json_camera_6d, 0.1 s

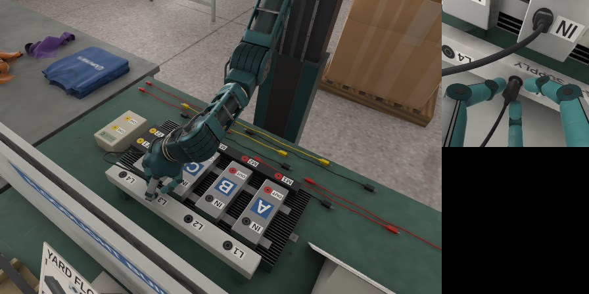R -171 110 723, -34 71 61, 68 64 -36, 29, tips 0 -23 152, 19 11 152, -20 12 152. Base. Camera 769, 3 -67 -74
{"arm": {"position": [-0.171, 0.110, 0.723], "rotation": [0.651, -0.291, 0.701, 0.676, 0.641, -0.363], "gripper": 0.029, "thumb": [0.000, -0.023, 0.152], "index": [0.019, 0.011, 0.152], "middle": [-0.020, 0.012, 0.152]}, "base": [0.000, 0.000, 0.000]}

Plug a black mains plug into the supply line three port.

{"arm": {"position": [-0.172, 0.107, 0.720], "rotation": [0.606, -0.370, 0.704, 0.740, 0.586, -0.329], "gripper": 0.029, "thumb": [0.000, -0.023, 0.153], "index": [0.019, 0.011, 0.152], "middle": [-0.019, 0.012, 0.152]}, "base": [0.000, 0.000, 0.000]}
